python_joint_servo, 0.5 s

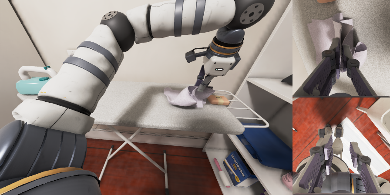R joints 169 29 87 92 -36 -111 71, 277 -113 1126, 0 0 -100, 0 -100 0, 30. L joints 147 32 77 92 -83 -97 1, 493 191 991, 32 23 -92, -75 -54 -40, 2. Torso joints 384. Camera 118 68 1163, 53 64 -55, 77 -64 0
right.servo_j([2.954, 0.514, 1.511, 1.602, -0.635, -1.936, 1.246])
right.gripper.move(0.030)
left.servo_j([2.571, 0.553, 1.340, 1.598, -1.451, -1.688, 0.016])
left.gripper.move(0.002)
torso.move(0.384)

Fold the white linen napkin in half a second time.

left.servo_j([2.596, 0.524, 1.340, 1.842, -1.473, -1.678, 0.272])
left.gripper.move(0.000)
